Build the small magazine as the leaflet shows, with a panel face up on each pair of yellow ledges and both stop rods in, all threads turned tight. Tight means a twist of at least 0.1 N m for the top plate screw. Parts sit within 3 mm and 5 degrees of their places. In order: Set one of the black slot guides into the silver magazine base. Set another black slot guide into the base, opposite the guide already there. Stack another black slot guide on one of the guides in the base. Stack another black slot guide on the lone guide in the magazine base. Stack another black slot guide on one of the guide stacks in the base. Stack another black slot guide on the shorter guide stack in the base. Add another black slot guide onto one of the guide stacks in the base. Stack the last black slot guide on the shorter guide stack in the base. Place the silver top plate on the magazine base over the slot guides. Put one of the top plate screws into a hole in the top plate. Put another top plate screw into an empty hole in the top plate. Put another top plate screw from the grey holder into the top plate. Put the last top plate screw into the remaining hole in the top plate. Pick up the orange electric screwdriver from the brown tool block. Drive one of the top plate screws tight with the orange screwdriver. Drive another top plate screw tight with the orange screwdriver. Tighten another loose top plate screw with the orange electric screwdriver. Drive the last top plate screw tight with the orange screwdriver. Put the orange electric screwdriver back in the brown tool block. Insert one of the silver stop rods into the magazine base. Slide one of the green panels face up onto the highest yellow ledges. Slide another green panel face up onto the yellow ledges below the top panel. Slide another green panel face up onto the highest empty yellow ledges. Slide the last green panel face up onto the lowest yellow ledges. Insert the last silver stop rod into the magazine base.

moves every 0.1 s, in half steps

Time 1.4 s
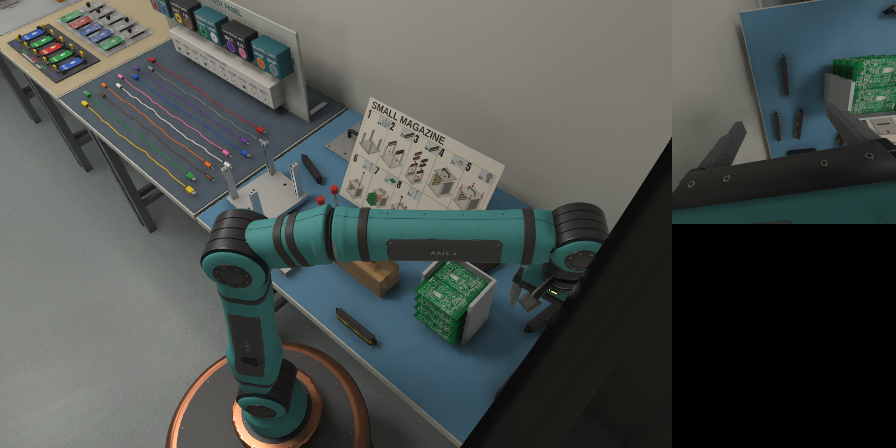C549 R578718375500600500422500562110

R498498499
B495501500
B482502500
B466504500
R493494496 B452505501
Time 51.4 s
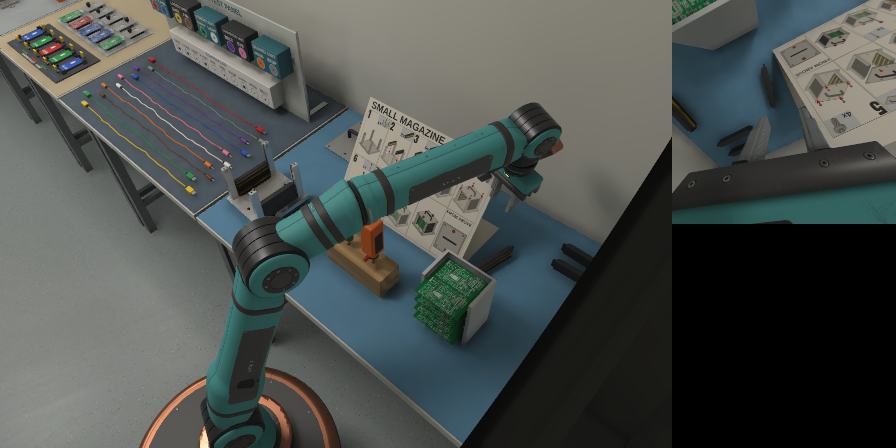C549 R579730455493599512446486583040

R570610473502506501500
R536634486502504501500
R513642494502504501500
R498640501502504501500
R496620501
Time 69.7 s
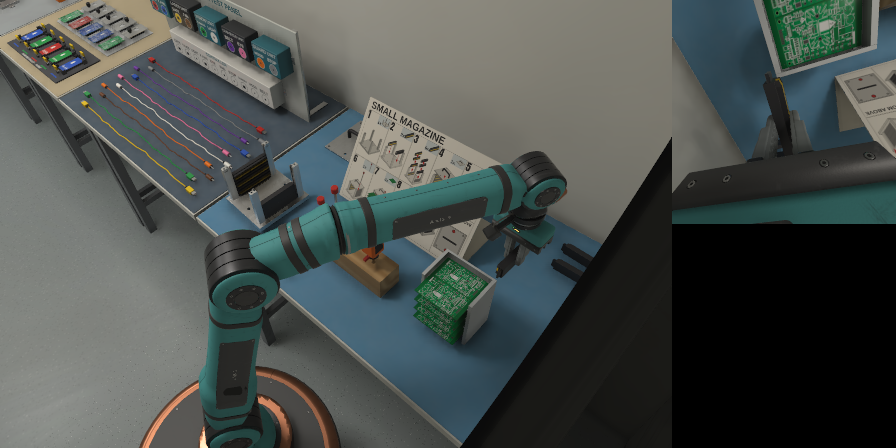C549 R574732422500600499433501574017

R370438580
R366450581
R362462582
R361470584
R361474584
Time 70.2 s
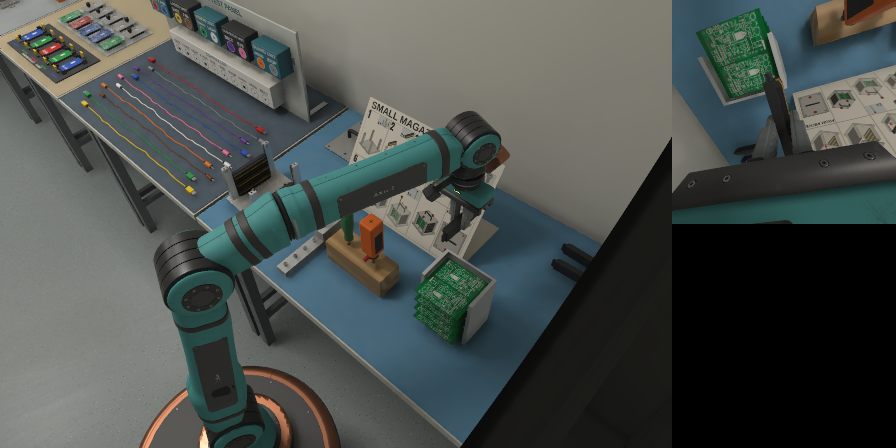C549 R547722439500600499433501574017

R361476586
R359474585
R359474585
R359476585
R361476586
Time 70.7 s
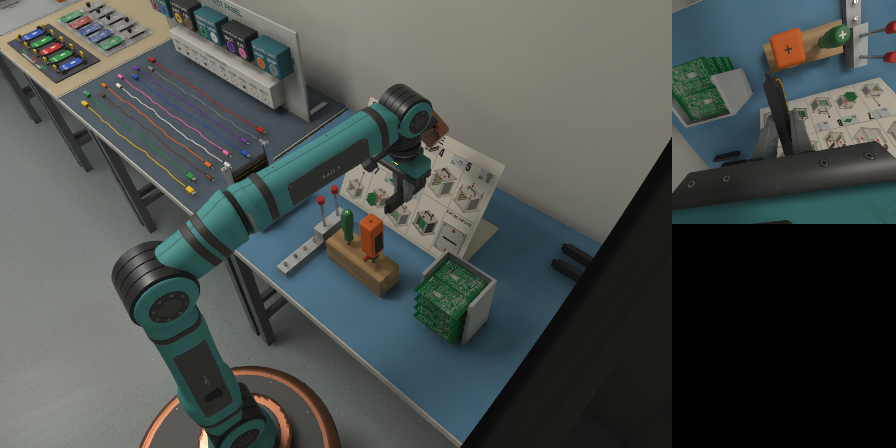C549 R518717457500600499433501574017

R361476586
R361478586
R359484587
R359494587
R361510586
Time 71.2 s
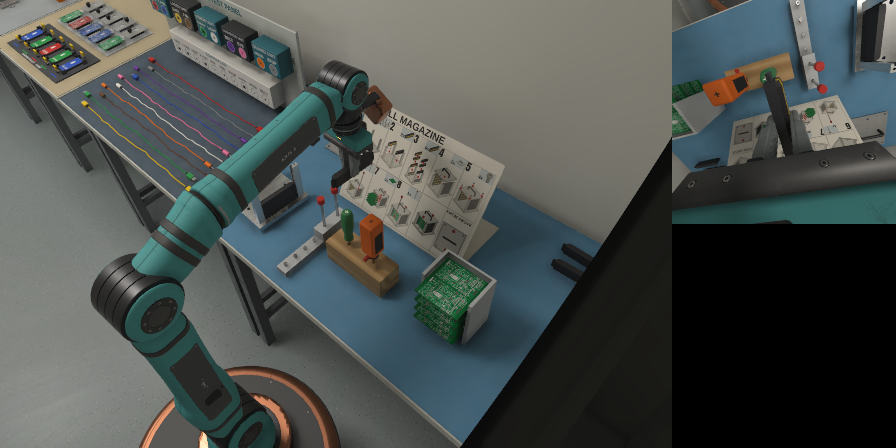C549 R489713475501600499433501574017

R363524584
R367542583
R368554580
R370564580
R372568579
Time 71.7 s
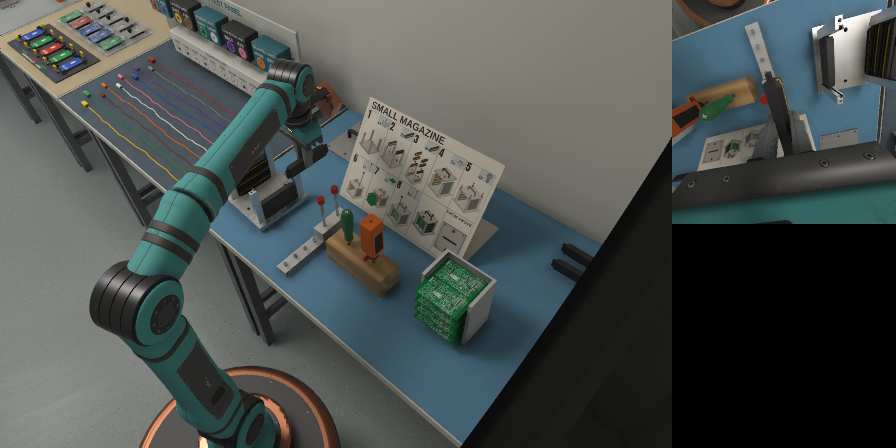C549 R461722492501600499433501574017

R376568578
R383566572
R402562559
R427558544
R459554525
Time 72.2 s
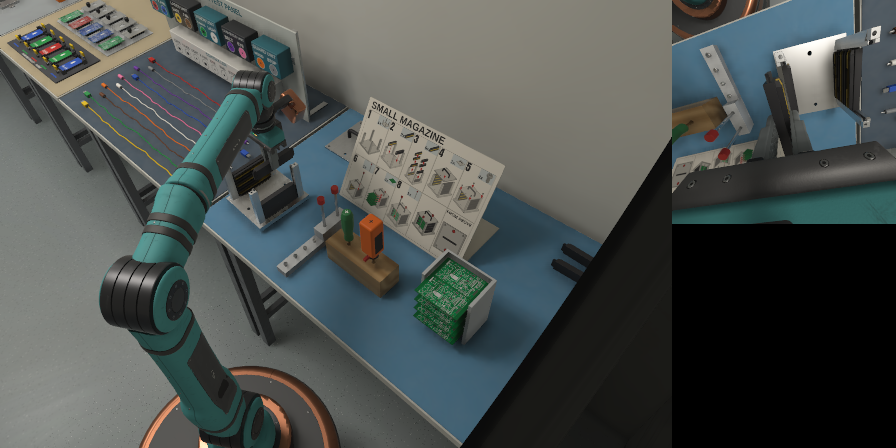C549 R439736506500600499433501574017

R483548513
R494532502
hold
hold
R501498498
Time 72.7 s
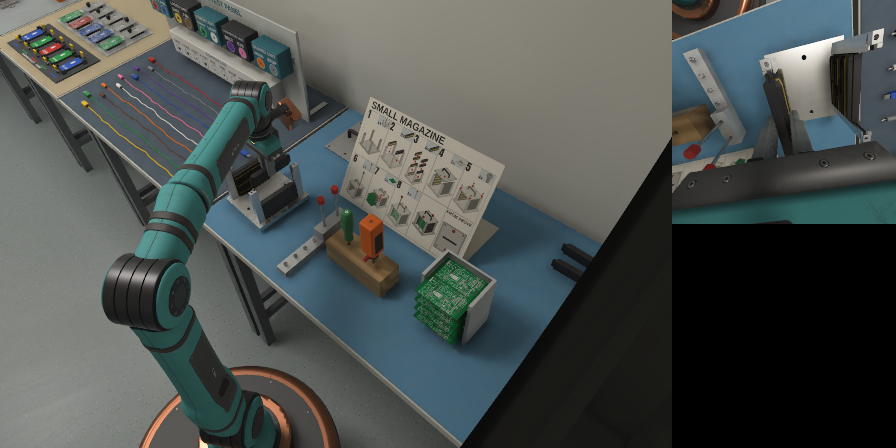C549 R436742508500600500433500574017

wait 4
R501498496
R503498495
hold
hold
hold
R499506498
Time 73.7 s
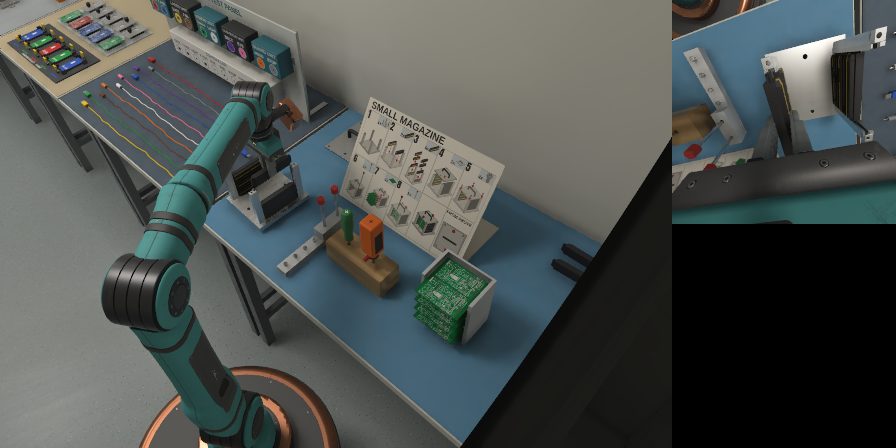C549 R437742508500600500433500574017

R499516498
R499524498
R499528498
R499540498
R499554498
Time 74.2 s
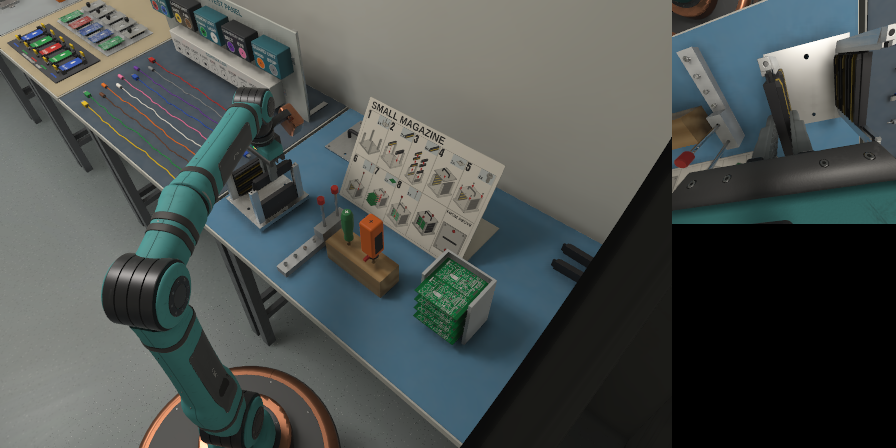C549 R437747508500600500433500574017

R499562498
R499562496
R501550496
R501538496
R501520498
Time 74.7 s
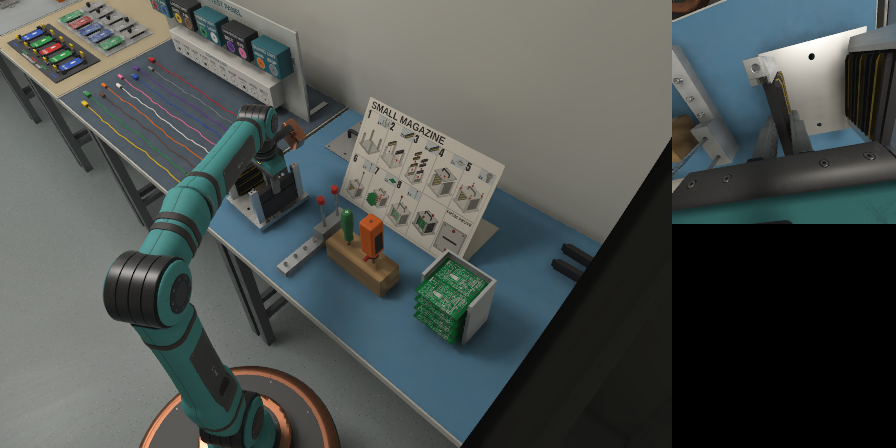C549 R437760508500600500433500575017

hold
hold
R501502498502500499513
hold
hold
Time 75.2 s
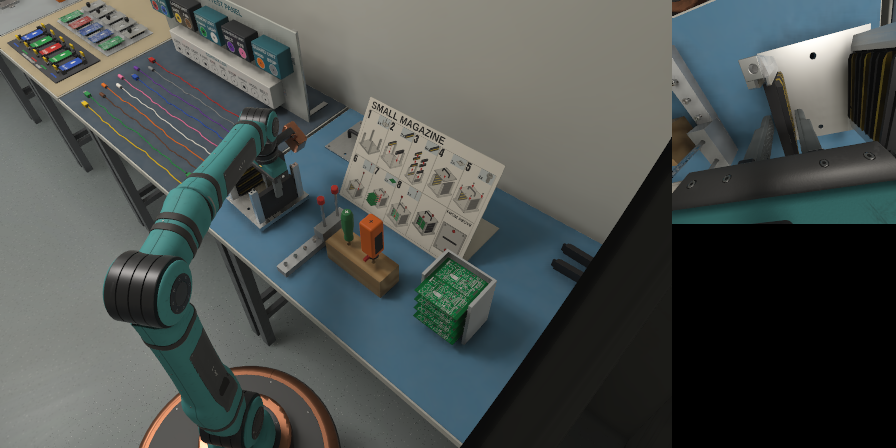C549 R437761508500600500434500575030

R499496498500500500500
R499494498
R499480498
R501464498
R516440492500502500500
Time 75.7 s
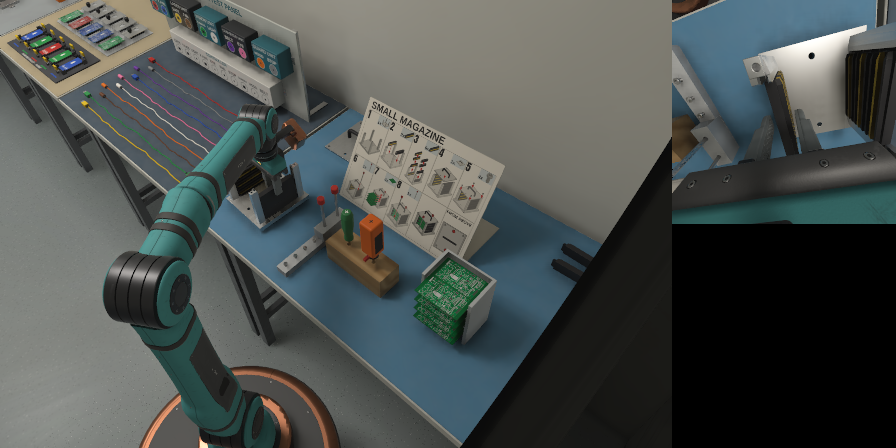C549 R437759508500600500434500575030

R537426484500506500500
R575424470502514499500
R606430455501520498500
R629438447503524497500
R638442443501526498500
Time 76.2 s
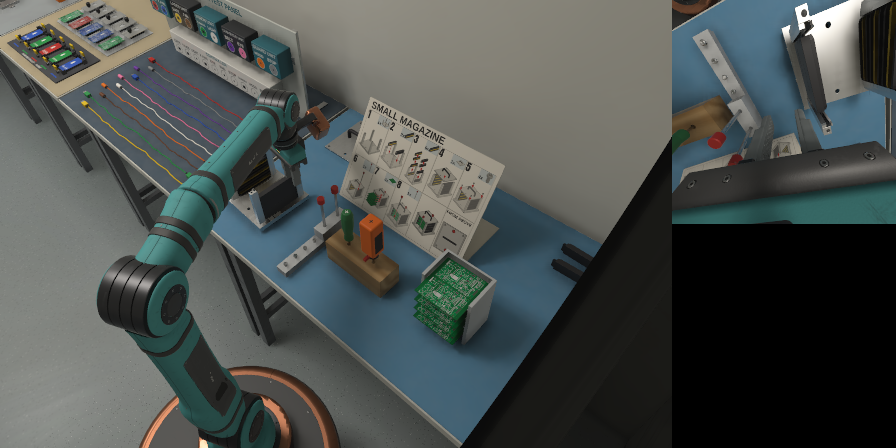C549 R455744501500600501443499582030

R640444444503526497500
R642448444501526498500
R644454443503528497500
R648462442501530498503
R650472442503536497500
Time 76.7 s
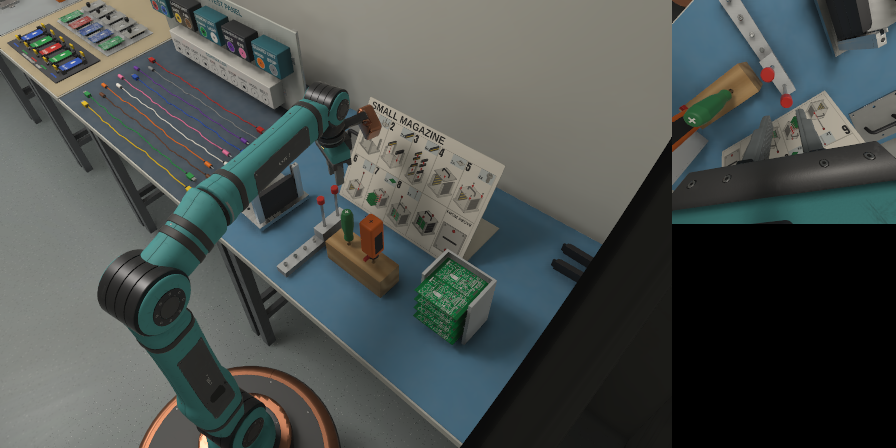C549 R485734489501600503461498592033

R650482442503538497500
R650490442503540495500
R650496442503542495500
R652498441503542497500
R652498439505542497503
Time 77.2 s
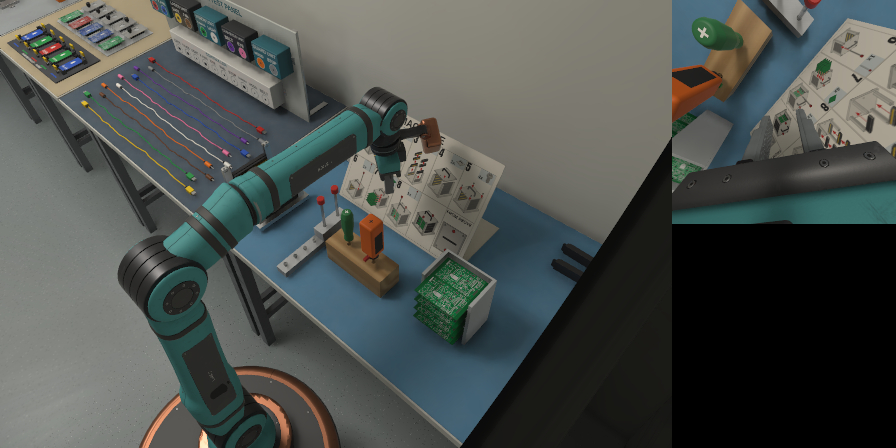C549 R517732477504600506489495599033

R652500439505542497500
R652500439505542497500
R650500442506542498500
R653500443506542498500
R651500444506542498500
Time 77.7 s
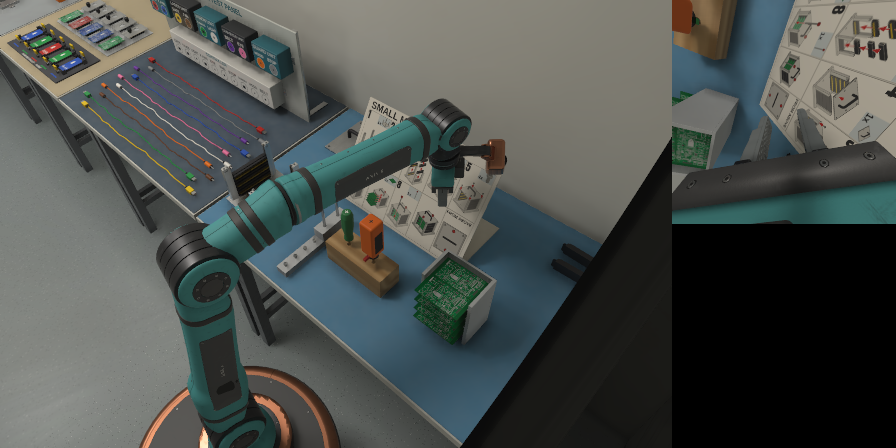C549 R545732466506599508516491598036

R650502442504542499504
R648510442506542498500
R648518442506540498500
R644534443506536498500
R641544446504532499500
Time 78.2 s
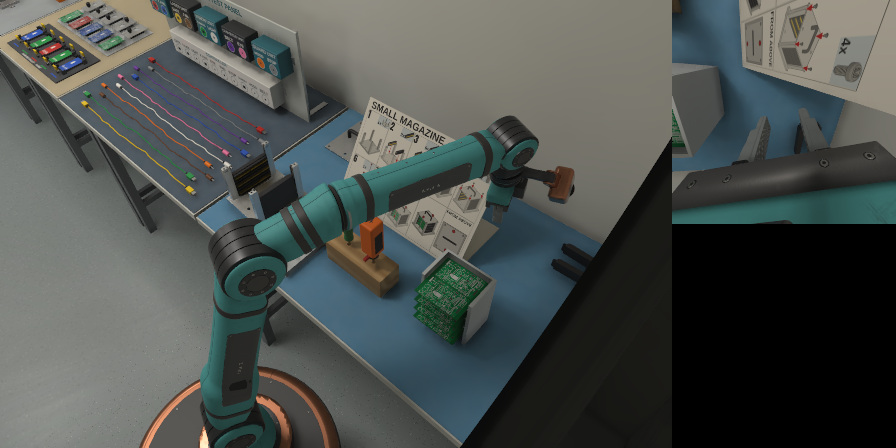C549 R576735454509599510544487589040

R637560447504528499500
R632568451504524499500
R629576449504524499500
R625578450504522499500
R624578451504522499500
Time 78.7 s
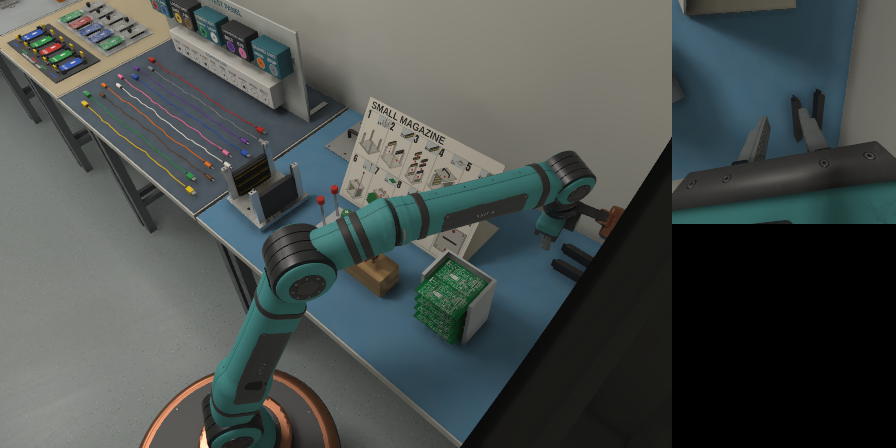C549 R608751442511599512561484577040

R618574452504522499500
R597568462504518499500
R571562473502514499500
R540552487
R517546495
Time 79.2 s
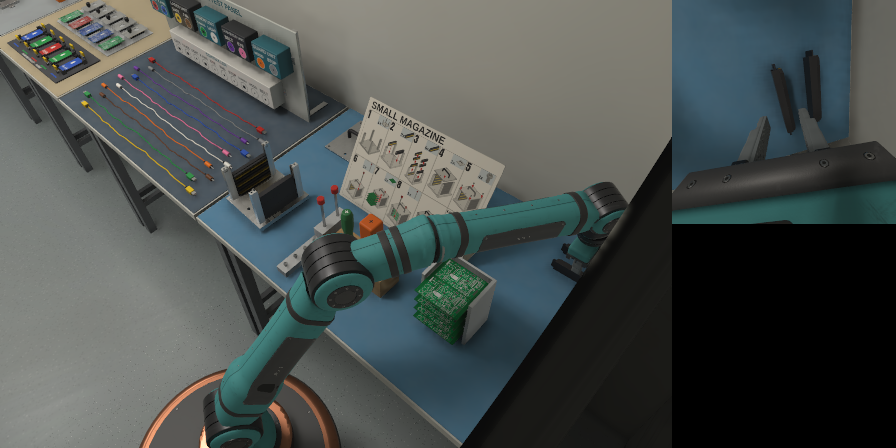C549 R625765436512599512569483570040

R504528499
R498514501
hold
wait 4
R496496501
hold
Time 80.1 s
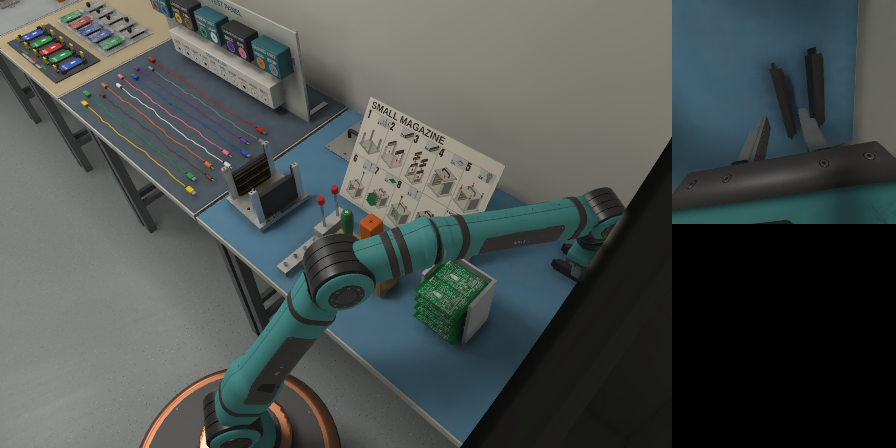C549 R625768436512599512569483570040

hold
R501498504493500506500
R503500505485500514500
R508510508480500520500
R508522506480500520500
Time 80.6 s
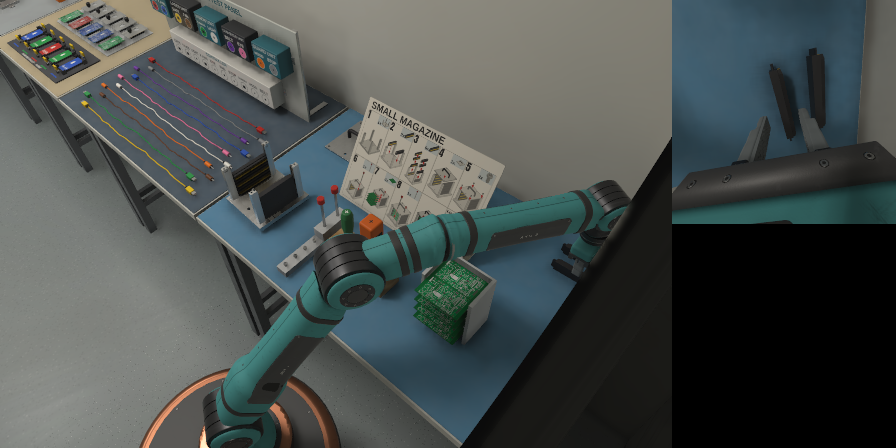C549 R626769437506600506570491571040

R505540505487500514500
R501554502
R498554501
R496544499
R496526501
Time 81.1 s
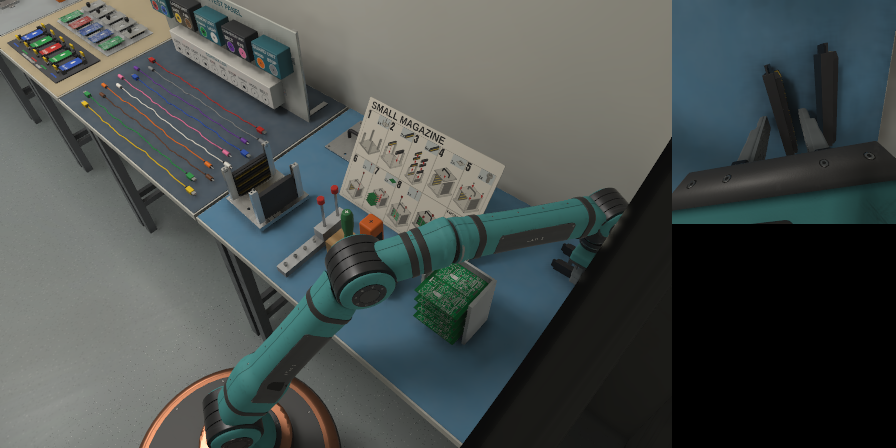C549 R627780438500600500570500571040

R498512501500500500460
R498500501
hold
hold
R498492499
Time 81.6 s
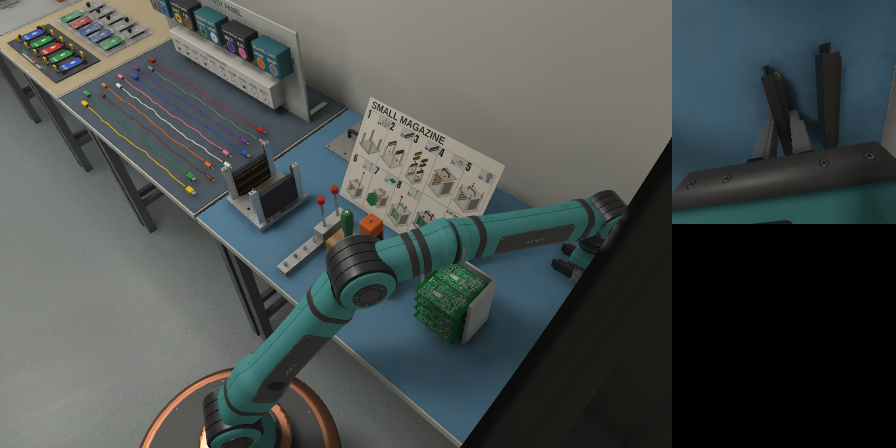C549 R627781438500600500570500571017

R498478499
R494458502
R473428509500496500500
R449402520499492498500
R418384528499486498500
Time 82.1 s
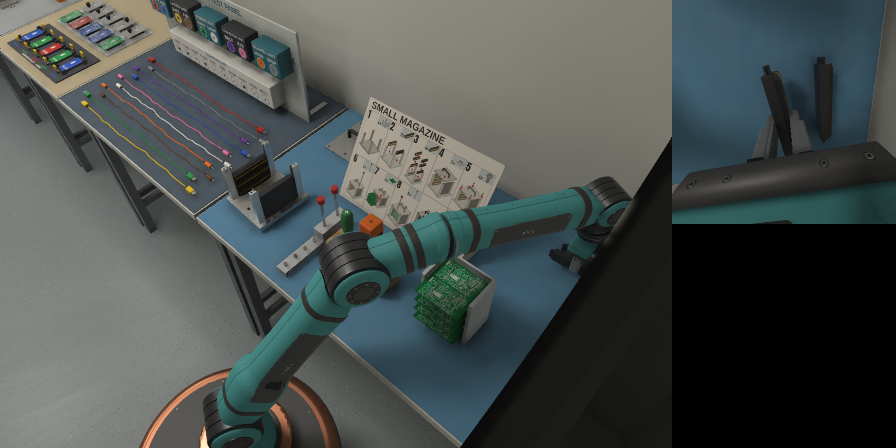C549 R622769440500600500568500573017

R401378534499482498500
R390380539500480500500
R389382542501480502500
R387382540501480502500
R387384540501480502500
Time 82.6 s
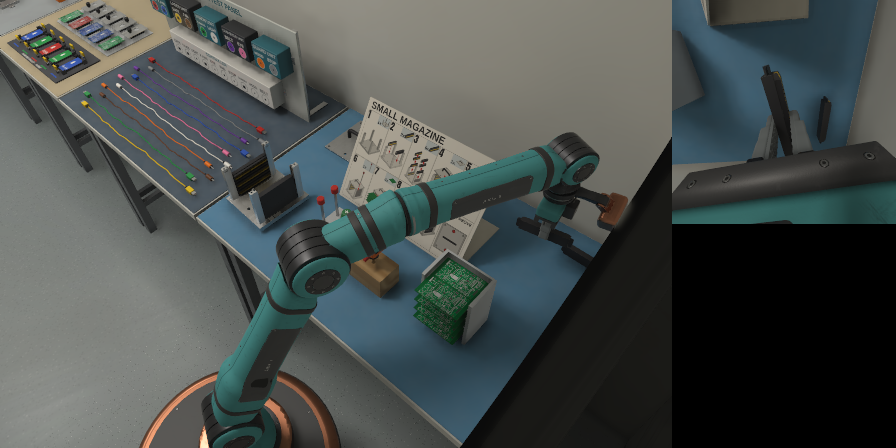C549 R603747447500600500559500581017

R383388543500480500500
R377396545500478500500
R366416550500474500500
R357436552501468502500
R349464554501462502500
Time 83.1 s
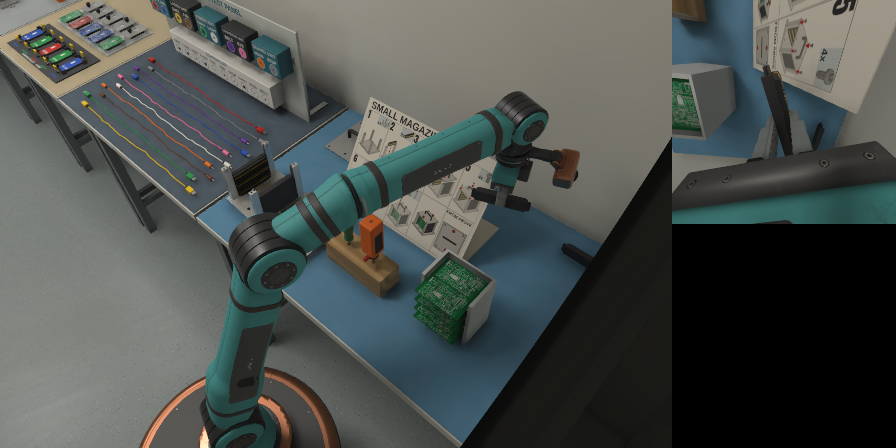C549 R574727458500600500541500591017

R347486555501460502500
R345504555500458500500
R344512558500458500500
R344516558500458500500
R344518558501458502500
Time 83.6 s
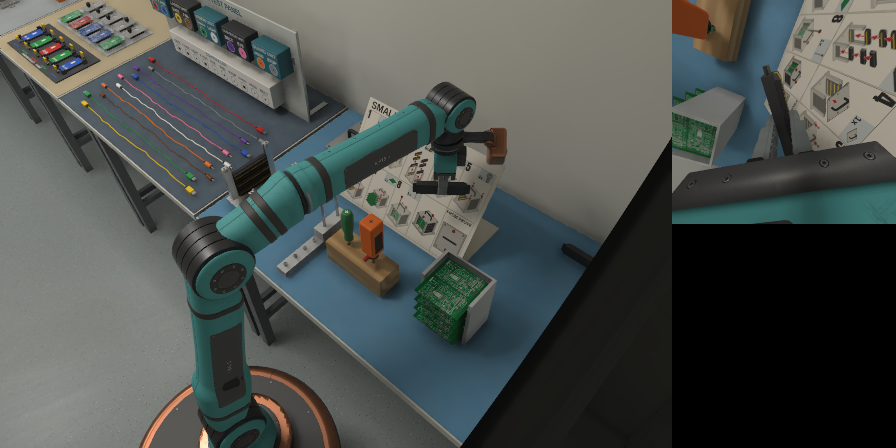C549 R541729470500600499512501599017

R346518557502458501500
R346518557502458501500
R345518555502458499500
R345518555500458500500
R346516557501458502500
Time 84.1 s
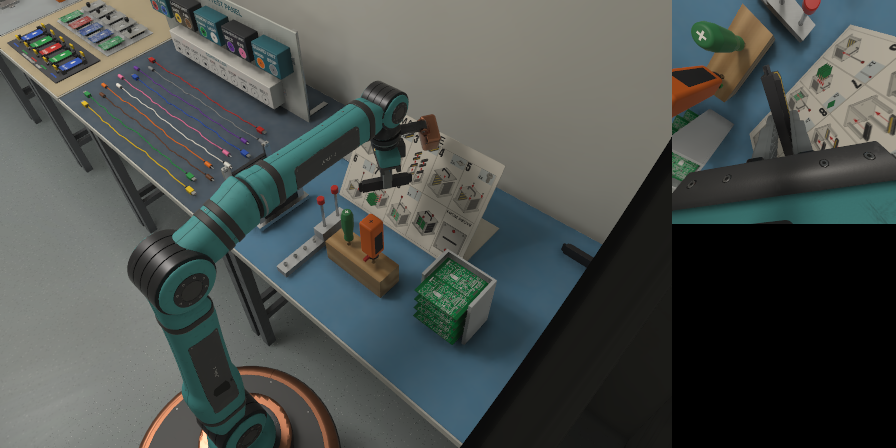C549 R509733482501600499481501598017

R344516558501458502500
R346514557501460502500
R344510558502462501500
R346506557502466501500
R344502558502470501500
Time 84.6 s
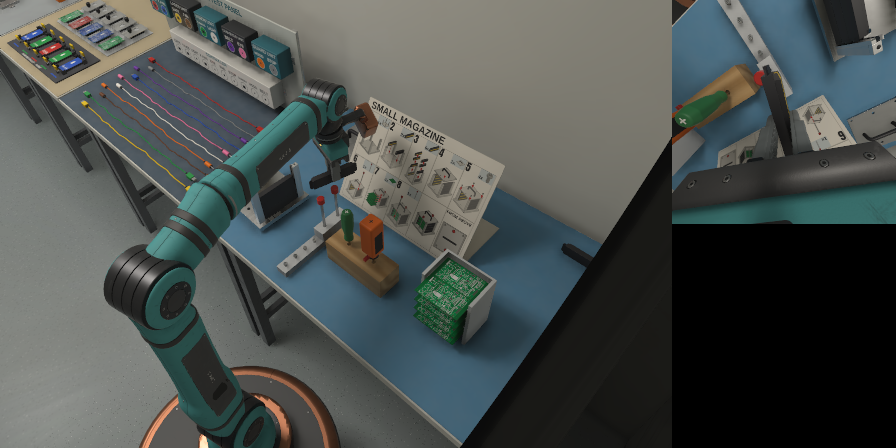C549 R477736494501600500454500589017

R344500558501472502500
R346500557501472502500
R349498556501472502500
R359500552501476502500
R385506543501480502500
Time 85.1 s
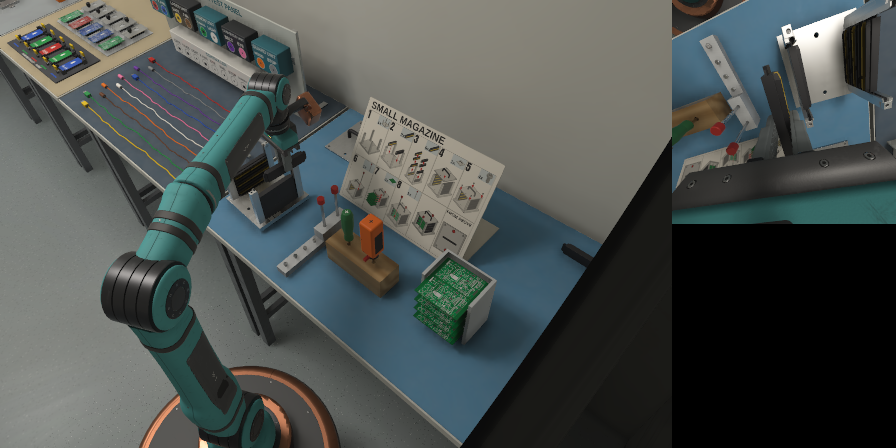C549 R446736506501600500437501578017

R417516530501486502500
R455528516
R479534508
R494526502
hold
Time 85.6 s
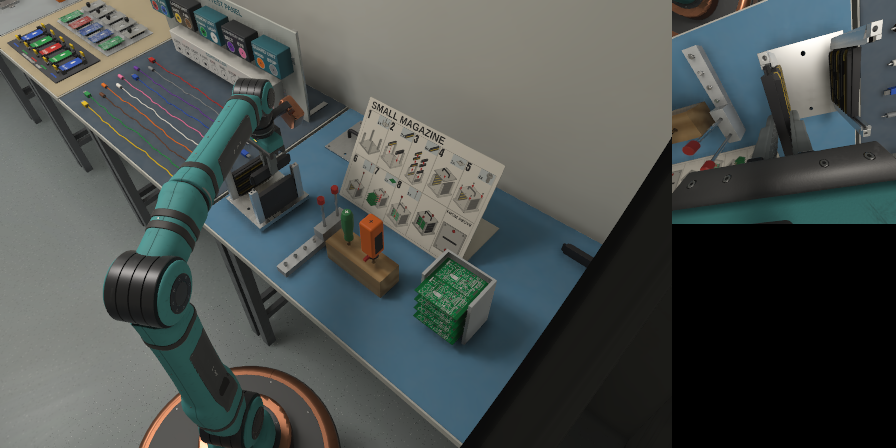C549 R438742509500600500434500575017

R499502498
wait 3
R501498498
R503498495
hold
hold
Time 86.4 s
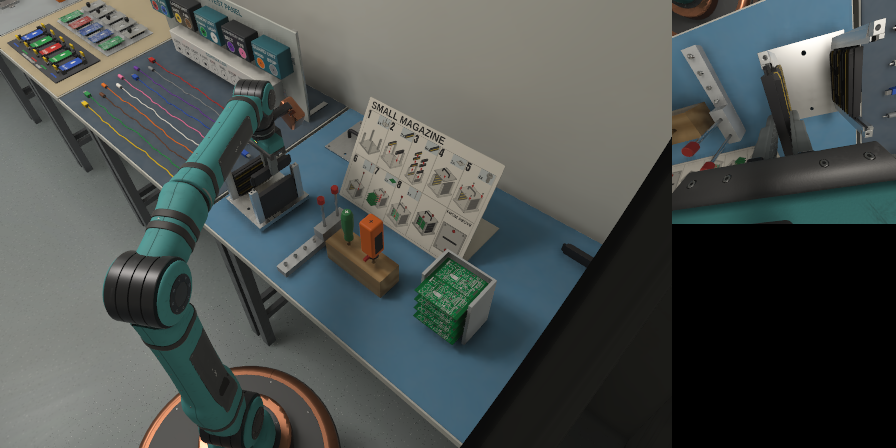C549 R438742509500600500434500575017

R501498498
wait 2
R499506498
R499516498501498498500
R499524498
R499528498
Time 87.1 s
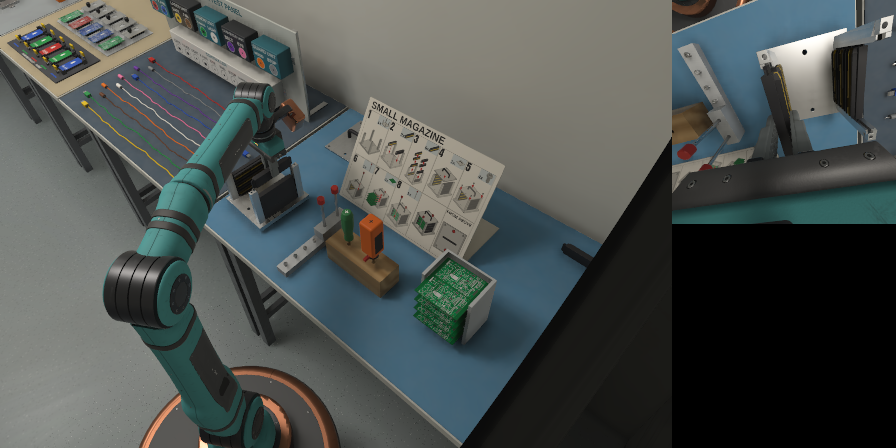C549 R438745509501600500433500575017

R499530496
R501534496
R501534496
R501530498
R501520498
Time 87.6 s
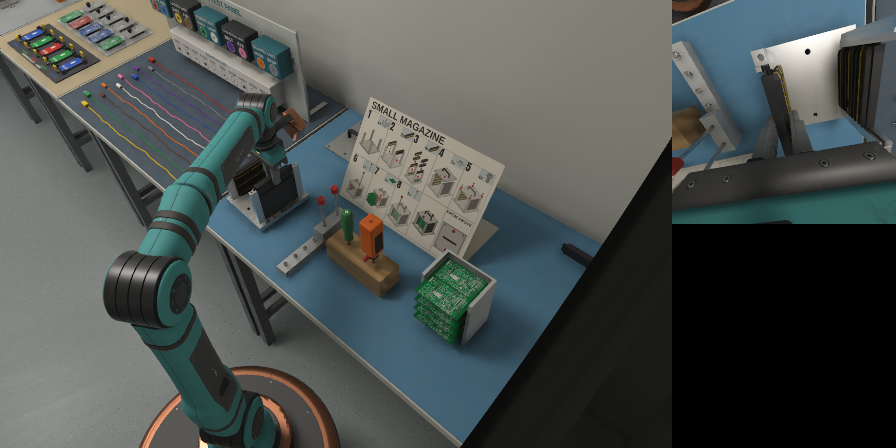C549 R438752509501600500433500575017

hold
hold
hold
R499500498502500499513
hold
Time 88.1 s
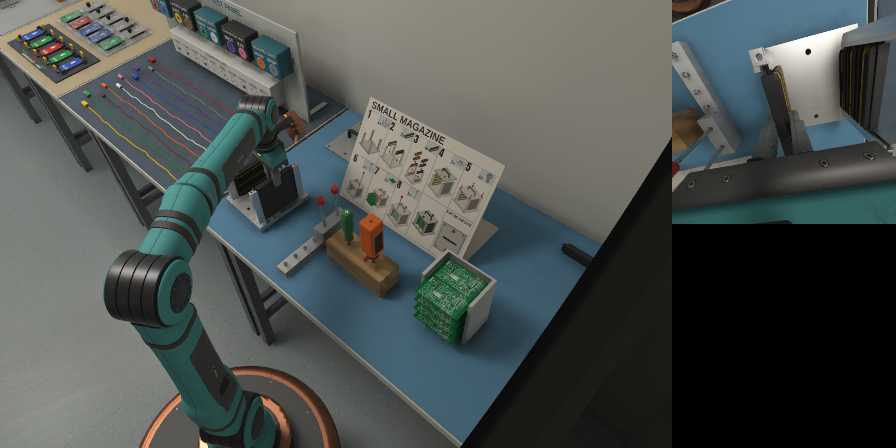C549 R438753509500600500434500575017

hold
hold
R499488498
R501474498
R514452492500498500500
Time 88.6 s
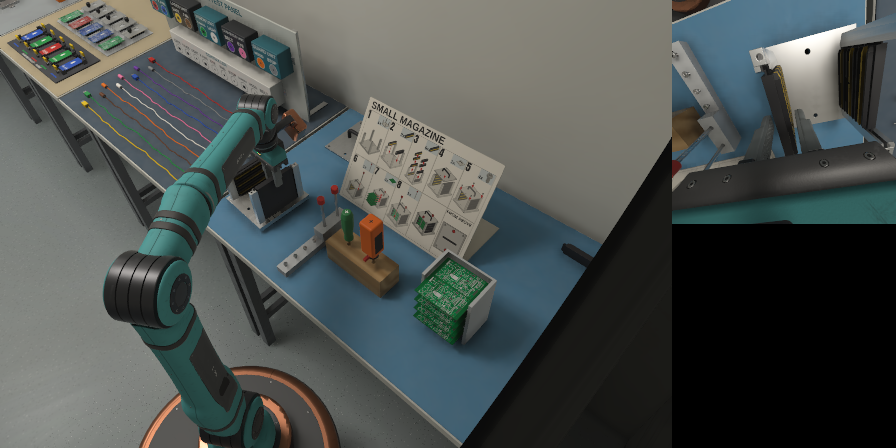C549 R438751509500600501433500575030

R537434484500494500500
R570422475500486500500
R602418465500480500500
R623420457500476500500
R633422455499476498500
